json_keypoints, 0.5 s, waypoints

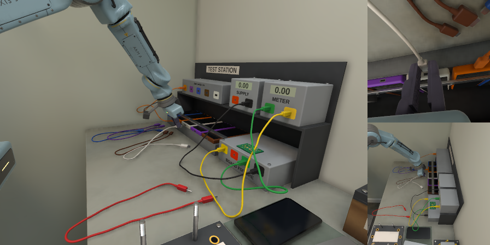R 686 226 56, 41 0 -91, 0 100 0, 11. Base. Camera 380 -433 275, 44 85 -28, 89 -45 2
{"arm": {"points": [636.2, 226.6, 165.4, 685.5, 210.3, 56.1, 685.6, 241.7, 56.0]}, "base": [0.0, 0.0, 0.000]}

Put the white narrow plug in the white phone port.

{"arm": {"points": [642.2, 223.1, 167.8, 691.5, 212.6, 58.4, 691.6, 232.6, 58.4]}, "base": [0.0, -0.2, 0.000]}
